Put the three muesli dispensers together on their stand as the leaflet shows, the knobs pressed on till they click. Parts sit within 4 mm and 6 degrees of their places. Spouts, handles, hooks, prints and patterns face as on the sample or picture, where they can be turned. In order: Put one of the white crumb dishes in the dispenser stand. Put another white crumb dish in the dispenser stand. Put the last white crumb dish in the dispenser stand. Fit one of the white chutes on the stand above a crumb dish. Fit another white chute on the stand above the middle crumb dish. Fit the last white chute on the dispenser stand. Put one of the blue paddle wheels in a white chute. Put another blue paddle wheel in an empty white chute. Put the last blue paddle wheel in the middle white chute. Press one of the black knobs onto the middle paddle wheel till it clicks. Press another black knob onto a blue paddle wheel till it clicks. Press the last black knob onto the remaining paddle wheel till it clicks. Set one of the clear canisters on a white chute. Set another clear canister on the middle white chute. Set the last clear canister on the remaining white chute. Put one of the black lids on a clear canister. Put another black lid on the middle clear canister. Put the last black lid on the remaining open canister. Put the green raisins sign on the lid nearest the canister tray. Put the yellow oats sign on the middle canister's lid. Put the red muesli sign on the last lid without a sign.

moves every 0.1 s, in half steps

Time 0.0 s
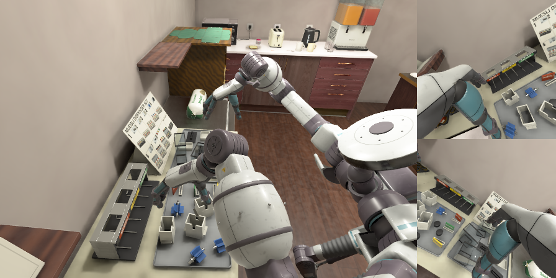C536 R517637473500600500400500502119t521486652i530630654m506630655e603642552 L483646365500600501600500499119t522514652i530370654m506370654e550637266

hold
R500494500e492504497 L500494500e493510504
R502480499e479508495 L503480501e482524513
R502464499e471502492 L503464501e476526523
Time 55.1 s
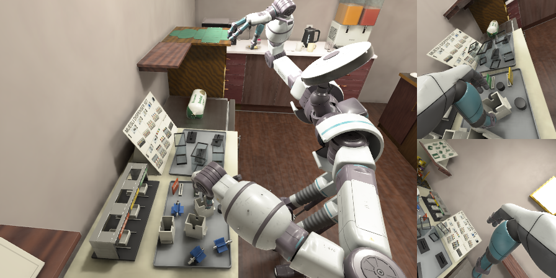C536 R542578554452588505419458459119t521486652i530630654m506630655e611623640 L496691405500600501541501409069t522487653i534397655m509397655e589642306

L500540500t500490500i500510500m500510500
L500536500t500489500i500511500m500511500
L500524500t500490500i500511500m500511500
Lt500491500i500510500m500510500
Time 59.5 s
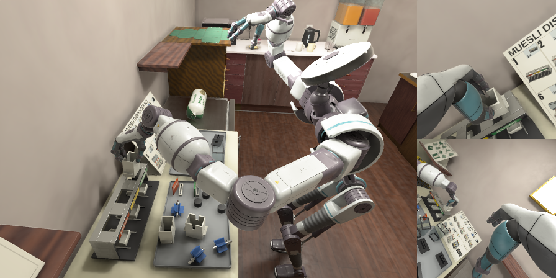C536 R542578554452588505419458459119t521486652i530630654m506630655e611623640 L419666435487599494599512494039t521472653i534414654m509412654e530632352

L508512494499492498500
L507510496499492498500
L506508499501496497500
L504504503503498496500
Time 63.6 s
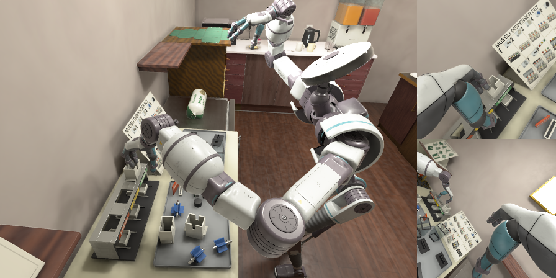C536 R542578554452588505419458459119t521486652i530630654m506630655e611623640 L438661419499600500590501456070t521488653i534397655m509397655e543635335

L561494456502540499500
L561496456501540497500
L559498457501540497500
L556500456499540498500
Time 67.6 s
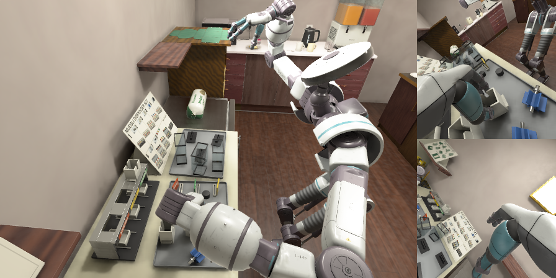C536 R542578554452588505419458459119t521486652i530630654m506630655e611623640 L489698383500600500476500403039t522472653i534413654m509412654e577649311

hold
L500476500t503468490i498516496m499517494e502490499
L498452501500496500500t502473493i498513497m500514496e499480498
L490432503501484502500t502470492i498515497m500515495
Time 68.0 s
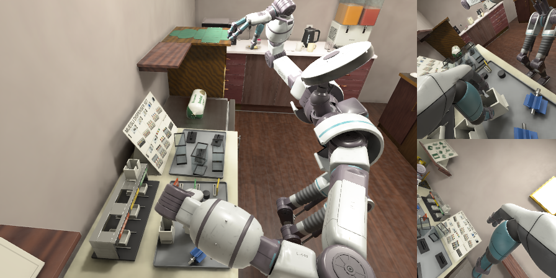C536 R542578554452588505419458459119t521486652i530630654m506630655e611623640 L488692383500600500478500402039t522472653i533413654m509412654e577647311

L485428505501472502500
L479424506504464503500t503466490i499517496m499517494
L477434507503462501500t504462488i498519495m499519493
L470442508503460501500t504460486i498520494m499520492
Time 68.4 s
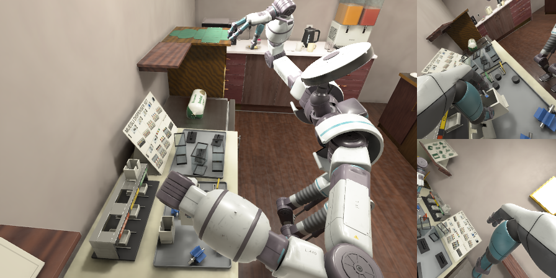C536 R542578554452588505419458459119t521486652i530630654m506630655e610623640 L484677384499600501503501400039t522472653i534413655m509412654e579644310

L465450511504460503500
L458460514502460504500t504461487
L453468517502460504500
L445476521502460504500e486490507
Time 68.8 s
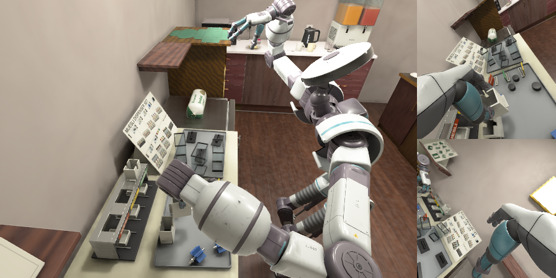C536 R542578554452588505419458459119t521486652i530630654m506630655e610623640 L475669387497600502532503405038t522472653i534414654m510413654e577642310

L439482522503460505500e480488510
L436488523503460505500
L436494523502460504500
L433492522500462504500
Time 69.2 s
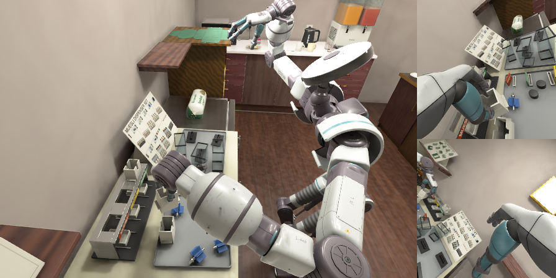C536 R542578554452588505419458459119t521486652i530630654m506630655e611623640 L461667392495600503557505418038t522472653i534414654m510413654e572641313

L434494524500462504500
L434494524500460504500
L434494524500460504500e464490522
L434494524498460505500
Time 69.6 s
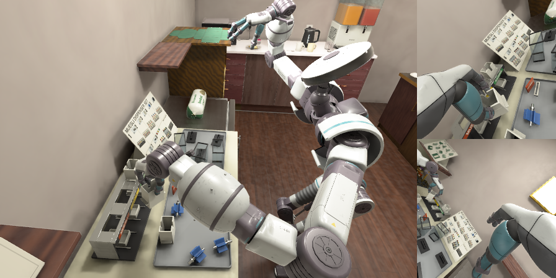C536 R542578554452588505419458459119t521486652i530630654m506630655e611623640 L449665396493600502575507435038t522472653i534414654m510413654e564640318

L435494522498460505500
L433492522498460505500
L433492522498460505500
L434492520498460505500
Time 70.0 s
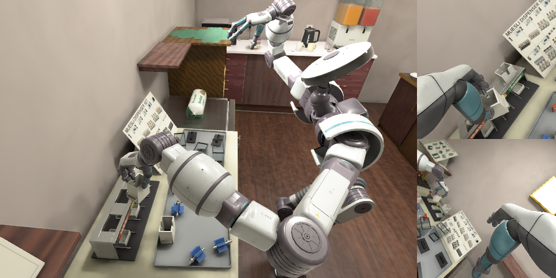C536 R542578554452588505419458459119t521486652i530630654m506630655e611623640 L434663400490600499592508462038t522472653i534414654m510413654e554638325

L433492518498460505500e452484542
L432490516497460504500
L436492514497462504500
L454510510497474504500
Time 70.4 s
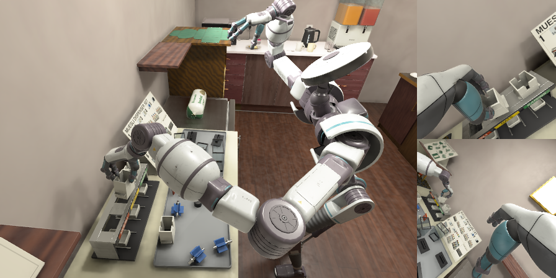C536 R542578554452588505419458459119t521486652i530630654m506630655e610623640 L420661404489599496599510488038t522472653i534414654m510413654e544635334

L473528505496484502500
L491526500
hold
L502500499
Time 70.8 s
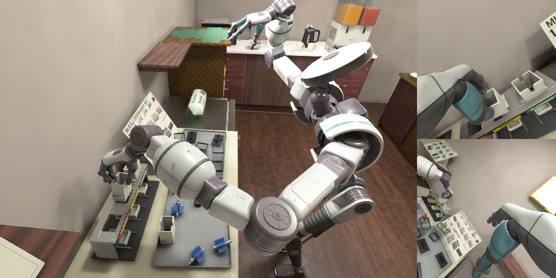C536 R542578554452588505419458459119t521486652i530630654m506630655e610623640 L418665404489599494599510492038t522472653i534414654m510413654e541637337

hold
hold
hold
hold
hold
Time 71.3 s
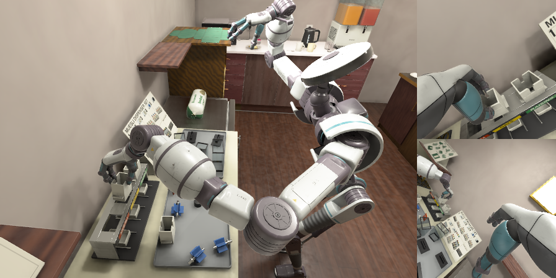C536 R542578554452588505419458459119t521486652i530630654m506630655e610623640 L418665404489599494599510492038t522472653i534414654m510413654e541637337

L500506500501498502500
L500510500504494503500
L503512501504494503500
L504508503503494501500
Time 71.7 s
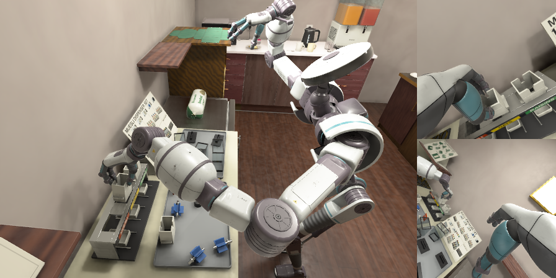C536 R542578554452588505419458459119t521486652i530630654m506630655e610623640 L418667404488599495599512495038t522472653i534414654m510413654e542638337

L504506503501496497500
L501504502502500495500
L496504500505500493500
L491506496506500490500
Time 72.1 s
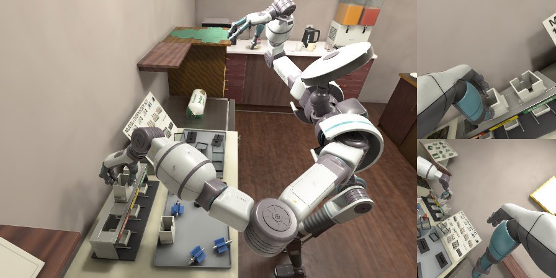C536 R542578554452588505419458459119t521486652i530630654m506630655e610623640 L419668404491600497600509497038t522472653i534414654m510413654e541638337

L490506494507500487500
L491506496506500490500
L494512496505500493500
L496520496e497504504
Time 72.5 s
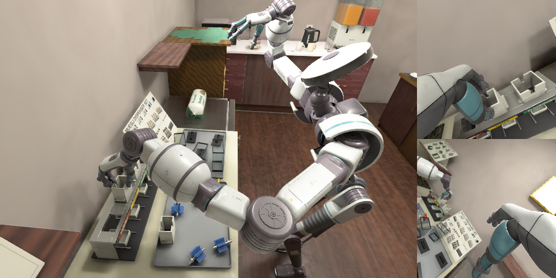C536 R542578554452588505419458459119t521486652i530630654m506630655e610623640 L417670403498600502600502497038t522472653i534414654m510413654e539639339

L496526496e500502500
L496524497500500500500
L499518498
Lt505460486m498519493
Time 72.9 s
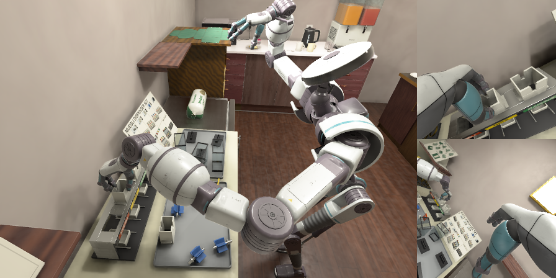C536 R542578554452588505419458459119t521486652i530630654m506630655e611623640 L417674403499600502600501497038t522472653i534414654m510413654e539639339

hold
hold
Lt502479495i499510498m500510497
Lt500501500i500501500m501500500
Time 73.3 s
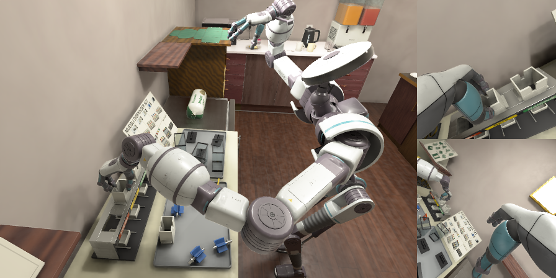C536 R542578554452588505419458459119t521486652i530630654m506630655e611623640 L417674403499600502600501497039t522472653i534413655m509412654e539639339

Li500499500
Lm500499500
Lt500499500i500499500
Lt500500499i500499500m500499500
Lt500504500i500495500m500496500
Lt500508500i500491500m500491500
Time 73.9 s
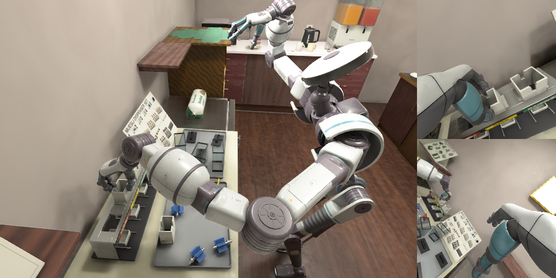C536 R542578554452588505419458459119t521486652i530630654m506630655e611623640 L417675403499600502600501497045t521476653i534410655m510410654e539640339

Lt500512501i500489500m500488500
Lt500511500i500489500m500488500
Lt500506500i500493500m500494500
Li500497500
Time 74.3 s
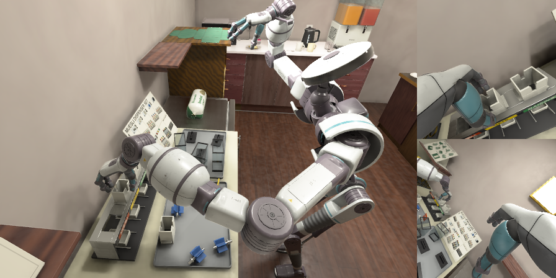C536 R542578554452588505419458459119t521486652i530630654m506630655e611623640 L416675403499600502600501497070t521487653i534397655m510396655e539640339

hold
hold
L500488500
L500470500
L513452494
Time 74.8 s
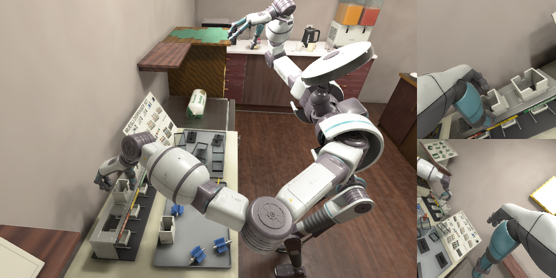C536 R542578554452588505419458459119t521486652i530630654m506630655e611623640 L416672403499600502600502497071t521488653i534397655m510396655e539639339

L533442481
L559448466500498500500
L580464453e561486438
Re502498499 L591482445e571492433
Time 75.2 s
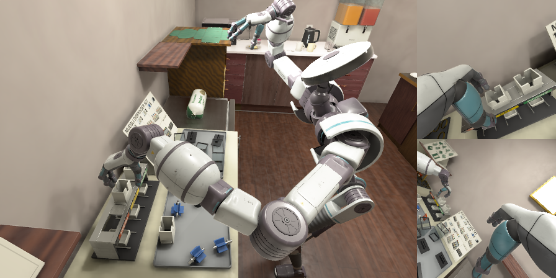C536 R542578554452588505419458459119t521486652i530630654m506630655e611623640 L427662397498600502600502498071t521488653i534397655m510396655e547635331

L595494443499498498500e579500431
L593508449e579506438
L588540453e582516441
L578556459501498497500e578514450
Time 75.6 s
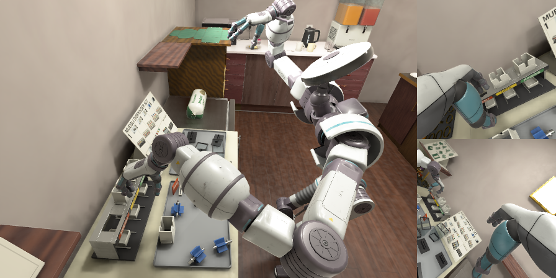C536 R542578554452588505419458459119t521486652i530630654m506630655e611623640 L446663386497600501600503499071t521488653i534397655m510396655e564637318

Re498500501 L569580463e573518454
L560586468
L553594471
L539580480501498497500
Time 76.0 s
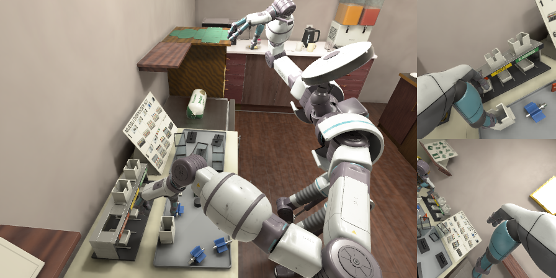C536 R542578554452588505419458459119t521486652i530630654m506630655e611623640 L459681379498600501600502500071t521488653i534397655m510396655e578641310

L524564490
L510540497
hold
L499504498
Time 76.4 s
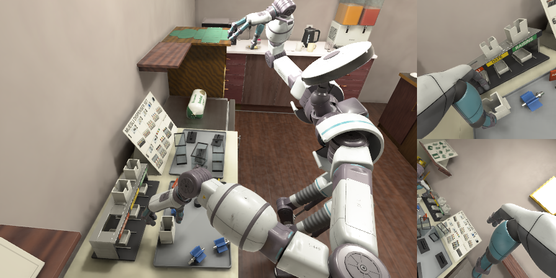C536 R542578554452588505419458459119t521486652i530630654m506630655e611623640 L462690378499600501600501501071t521488653i534397655m510396655e582643308

hold
hold
hold
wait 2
L500514500498500501500t500495500i500503500m499504500
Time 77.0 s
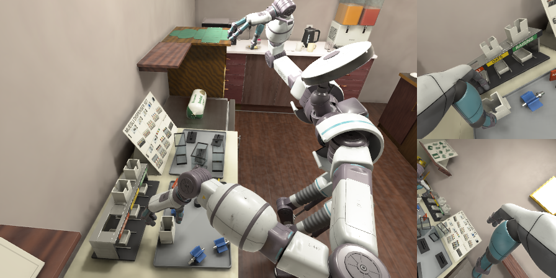C536 R542578554452588505419458459119t521486652i530630654m506630655e611623640 L462690378499600501600501501071t521488653i534397655m510396655e582643308

L499530498t500492500i500507500m499507500
L501540497t500489500i500510500m500510500
L500534500t500489500i500511500m500511500
L500520500t500490500i500511500m500511500
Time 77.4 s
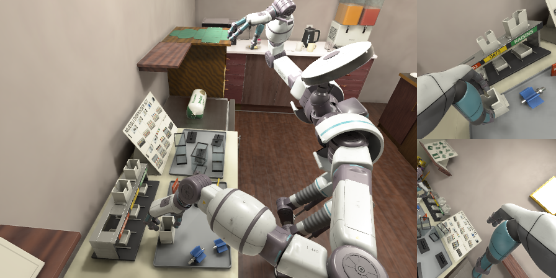C536 R542578554452588505419458459119t521486652i530630654m506630655e611623640 L462697378499600500600501501048t521476653i534408655m509408655e582644308

Lt500491500i500507500m500510500
Lt500503500i500501500m500501500
Lt501487497i499506498m500506497
L500502500t503471492i498514496m499512495
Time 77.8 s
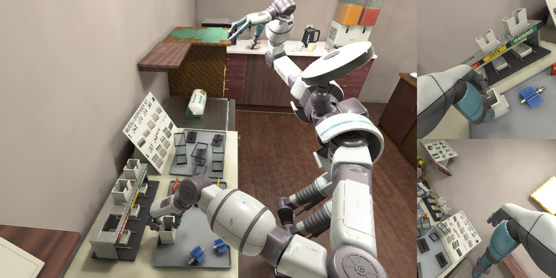C536 R542578554452588505419458459119t521486652i530630654m506630655e611623640 L462698378499600500600501501042t522474653i534412654m509412654e582645308

Lt504459487i498519495m499518493
hold
Lt504461487i498521495m499520493
L500496500m499521493
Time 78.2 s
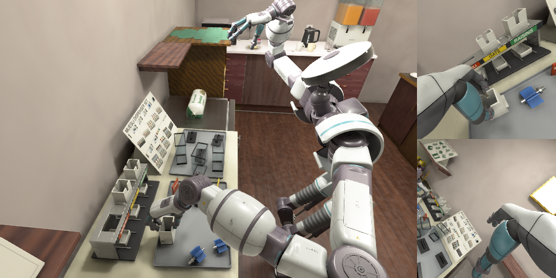C536 R542578554452588505419458459119t521486652i530630654m506630655e611623640 L462698378499600500600501501039t521472653i534413654m509412654e582645308

L500478500
L496454500t504463488i498519495m499519494e497482499
L479428497499502503500t503470491i498515496m499515495
L460410496497504504500t503470492
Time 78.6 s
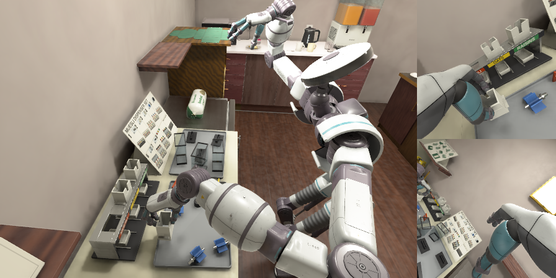C536 R542578554452588505419458459119t521486652i530630654m506630655e610623640 L459687377498600500600502500039t521472653i534414654m509413654e581642309

L444404495496504504500t504466490i498517496m499517494
L435410495496504506500t504462488i498519495m499519493
L425418489495504507500t505460486i498520494
L419426485495504507500
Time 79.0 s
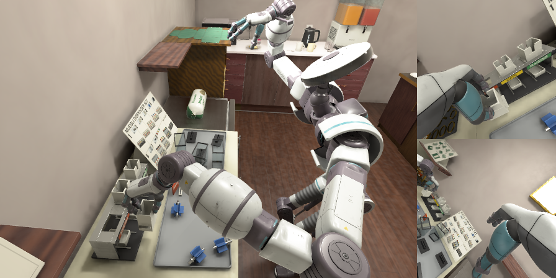C536 R542578554452588505419458459119t521486652i530630654m506630655e610623640 L445669375494600497600506497039t521472653i534414655m509413654e571639313

L407444484495504507500e440482537
L397462487495504507500e435482544
L390480495496504506500
L396494503497504508500
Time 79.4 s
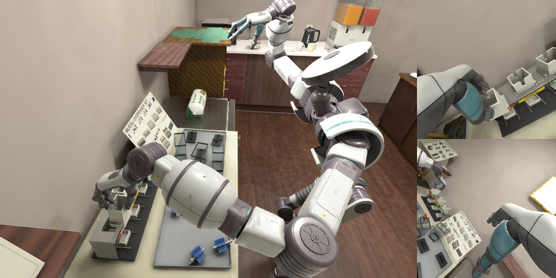C536 R542578554452588505419458459119t521486652i530630654m506630655e611623640 L424661373491599495599509493038t521472653i534414654m509413654e557636322

L427518506496502506500
L462530501
L488526499
Lt504461487m499520493
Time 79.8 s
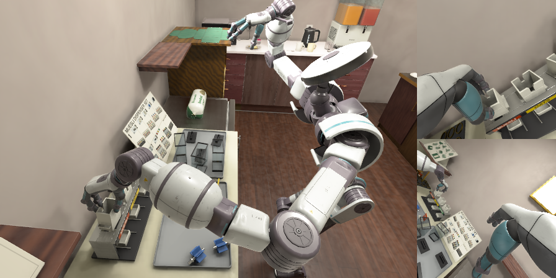C536 R542578554452588505419458459119t521486652i530630654m506630655e611623640 L417666373489599494599510493038t521472653i534414654m509413654e551638328

hold
hold
Lt504462488i497519495m499519493
hold
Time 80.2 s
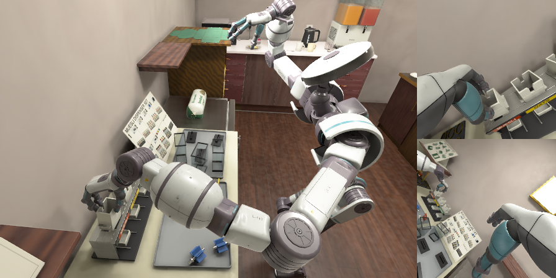C536 R542578554452588505419458459119t521486652i530630654m506630655e611623640 L417666373488599494599511493039t521472653i534414655m509413654e551638327

hold
Lt504463488i498519495
hold
hold
L500504500501498502500
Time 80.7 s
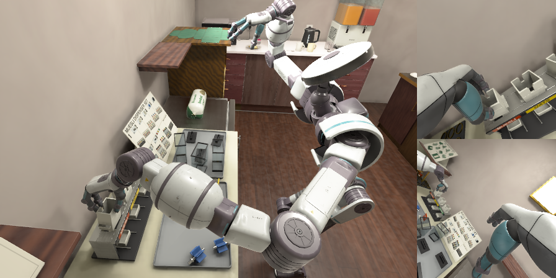C536 R542578554452588505419458459119t521486652i530630654m506630655e611623640 L417666373488599494599511493039t521472653i533414655m509413654e551638327

L500508500504496503500
L504508503
L506506504
L504504503503498496500
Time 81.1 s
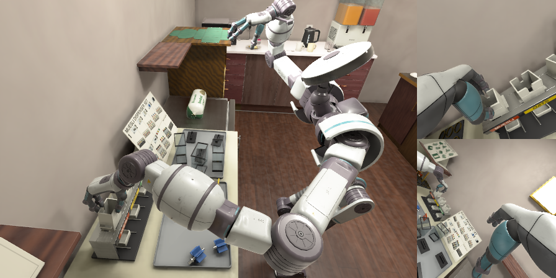C536 R542578554452588505419458459119t521486652i530630654m506630655e611623640 L417667374487599495599512495039t521472653i533413655m509413654e552639327

L497504499504498494500
L494504496504500491500
L491504496506500490500
L491504496508500489500
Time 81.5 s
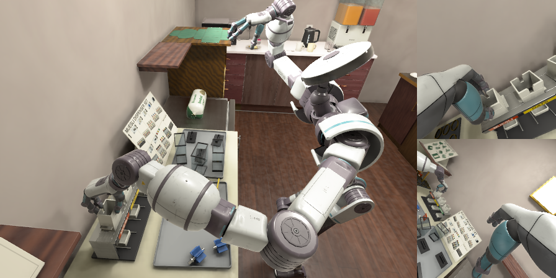C536 R542578554452588505419458459119t521486652i530630654m506630655e611623640 L416668373493600499600506496039t521472653i533413655m509413654e550639328

L493506495506500490500
L495514494503500492500e491496509
L496522496e496500504
L496524497e500504500
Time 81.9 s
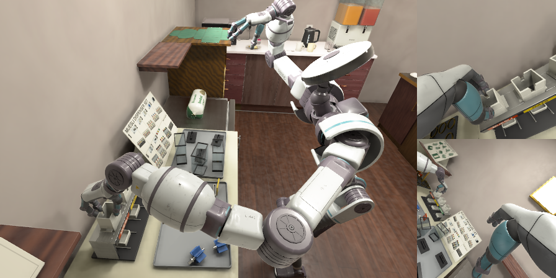C536 R542578554452588505419458459119t521486652i530630654m506630655e611623640 L415672372498600502600502496039t521472653i533413655m509413654e548639330

L499522498
L499514498
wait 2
Lt502472492i499514496m500514495
Lt501490498i500505499m500505499
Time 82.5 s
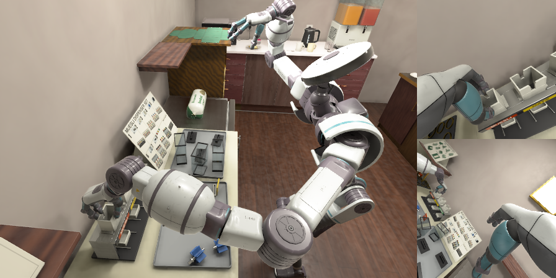C536 R542578554452588505419458459119t521486652i530630654m506630655e611623640 L415674372498600502600502496039t522472653i534413655m509413654e548640330

Lt500501500i500499500m499500500
Lm500499500
Li499499500m500499500
Lt500500499i500499500m500499500
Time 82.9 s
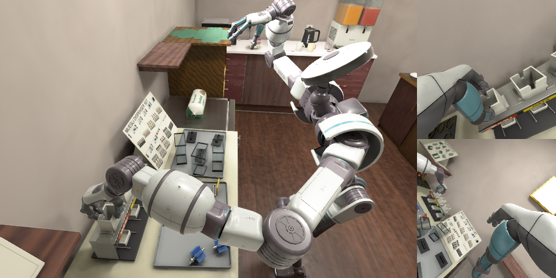C536 R542578554452588505419458459119t521486652i530630654m506630655e611623640 L415674372498600501600502496044t522475653i533411655m509411655e548640330

Lt500502500i500497500m500497500
Lt500506500i500493500m500493500
Lt500510501i500491500m500490500
Li500491500m500491500
Lm500495500
